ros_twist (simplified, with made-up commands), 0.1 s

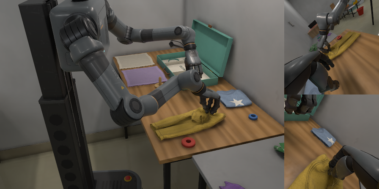R 574 -29 51, 5 1 -100, 94 33 5, 0, tips 14 38 124, 24 50 125, 6 53 125, -13 48 121. L 522 182 126, 0 0 -100, -23 97 -1, 44, tips 17 -17 123, 26 -77 125, 6 -77 125, -15 -77 121. Base. Camera 298 -1072 725, -2 88 -48, 100 0 -5

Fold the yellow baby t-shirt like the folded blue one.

right_twist: {linear: {x: -0.013, y: -0.014, z: 0.028}, angular: {x: 0.02, y: -0.14, z: 0.00}}
right_gripper: {position: 0.000}
right_thumb: {thumb_x: 0.000, thumb_y: 0.000, thumb_z: 0.000}
right_index: {index_x: 0.000, index_y: 0.000, index_z: 0.000}
right_middle: {middle_x: 0.000, middle_y: 0.000, middle_z: 0.000}
right_ring: {ring_x: 0.000, ring_y: 0.000, ring_z: 0.000}
left_twist: {linear: {x: 0.000, y: 0.000, z: 0.000}, angular: {x: 0.00, y: 0.00, z: 0.00}}
left_gripper: {position: 0.044}
left_thumb: {thumb_x: 0.000, thumb_y: 0.000, thumb_z: 0.000}
left_index: {index_x: 0.000, index_y: 0.000, index_z: 0.000}
left_middle: {middle_x: 0.000, middle_y: 0.000, middle_z: 0.000}
left_ring: {ring_x: 0.000, ring_y: 0.000, ring_z: 0.000}
cmd_vel: {linear: {x: 0.000, y: 0.000}, angular: {z: 0.00}}
